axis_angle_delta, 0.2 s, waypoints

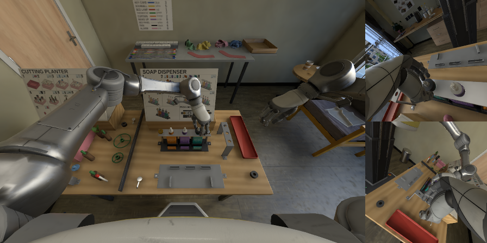R 473 -385 273, 0 0 -100, -10 99 0, 28, tips 15 29 134, 25 72 135, 7 73 135, -11 43 71. L 520 -88 151, 0 0 -100, 81 58 0, 39, tips 14 -23 134, 26 -78 135, 7 -78 135, -11 -43 71. Base. Head 0 50. Camera 133 -3 686, 64 0 -77, 0 -100 0

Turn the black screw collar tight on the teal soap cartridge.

right position: 0.0 0.1 0.0; rotation: 0.23 0.93 0.27 0.2; gripper: 2.8; thumb: 0.0 0.0 0.0; index: 0.0 0.0 0.0; middle: 0.0 0.0 0.0; ring: 0.0 0.0 0.0
left position: 0.0 0.0 0.0; rotation: -0.21 -0.94 -0.28 0.4; gripper: 4.0; thumb: 0.0 0.0 0.0; index: 0.0 0.0 0.0; middle: 0.0 0.1 0.0; ring: 0.0 0.0 -0.1
base: 0.0 0.0 0.0
head: 0.1 0.0
